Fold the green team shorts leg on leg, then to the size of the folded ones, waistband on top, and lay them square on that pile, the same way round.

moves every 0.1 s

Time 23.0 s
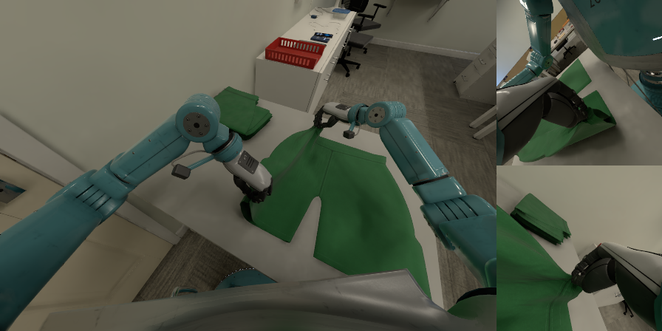C554 R569609374485595528456468584000t516546622i521557625m503553623e605585274 L503595294500600500407500536000t516456623i522444625m504449623e422579284 E494554

R508494496504504502500 L513486493500499500500
R508494496504504502500e509500489 L513486493500499500500
R508494495504504502500 L513486493500499500500
R508495495504504502500 L514486493500498500500
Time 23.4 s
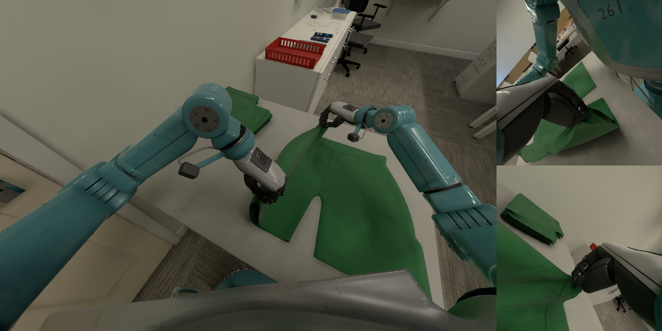C554 R573606373485593535462462585000t516546622i521557625m503553623e609585269 L509589290500600500406500534000t516456623i522444625m504449623e427576287 E494554

R508495495505504502500 L514487493
R508495495505504501500 L514487492500499499500
R508495495504504501500 L514487492500499499500
R508495495504504502500 L515487492500498500500
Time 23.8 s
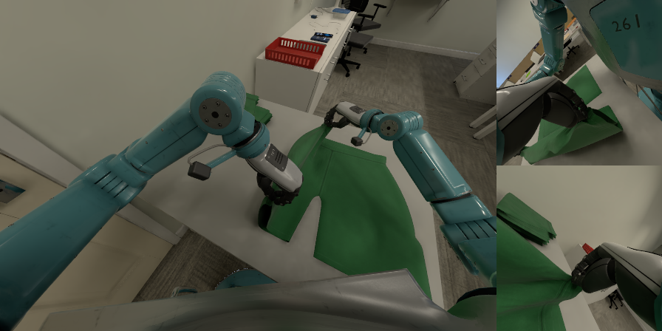C554 R576604371485590542468456584000t516546622i521557625m503553623e611586264 L515583287500600500405500532000t516456623i522444625m504449623e433573289 E494554

R509495495504504502500 L514488493
R508496496504503502500 L513489494500499500500
R506497497503503501500 L510492494
R504498498502502501500 L508494496500499500500
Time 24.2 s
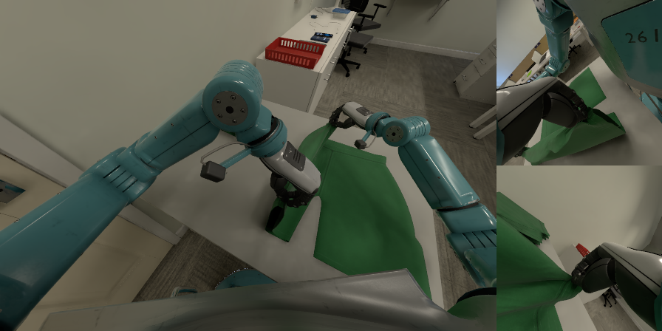C554 R579602369485587547473451583000t516546622i521557625m503553623e612587260 L520579285500600500405500531000t516456623i522444625m504449623e439570291 E494554

R502499498501501501500 L505496497
R501500499501501500500
hold
R500500500
hold
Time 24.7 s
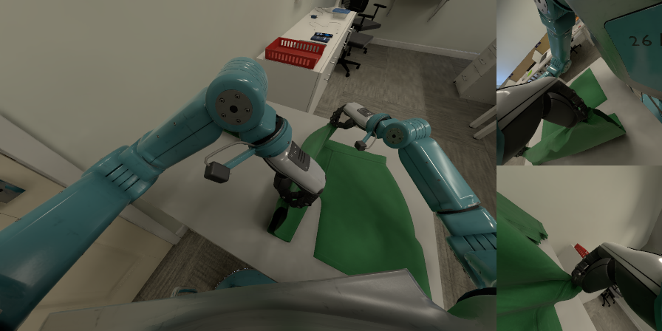C554 R580602369485587548474450583000t516546622i521557625m503553623e612588258 L521579284500600500405500530000t516456623i522444625m504449623e440570292 E494554

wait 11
R499500501 L499500500
R496500502 L497500501 B500499498
R493500503500499500500 L495500501500499500500 B499498496
R490500505 L494499502500498500500 B499497494
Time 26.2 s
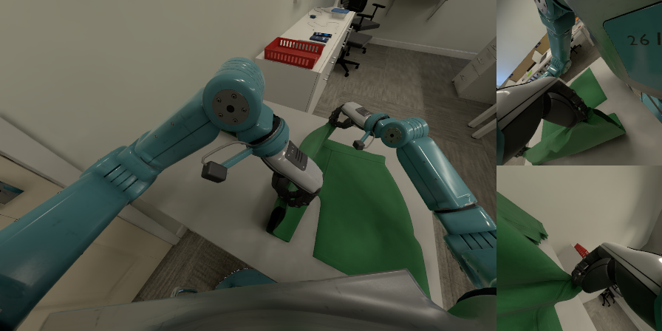C554 R578602370485587548474450583000t516546622i521557625m503553623e611588259 L520579284500600500405500530000t516456623i522444625m504449623e439570291 E494554

R487500506500498500500 L492499502500498500500 B498496492
R483501507500498500500 L489500503500498500500 B498495490
R481500507500498500500 L488500502500498500500 B498495488
R477500508500497500500 L486500503500497500500 B498494486
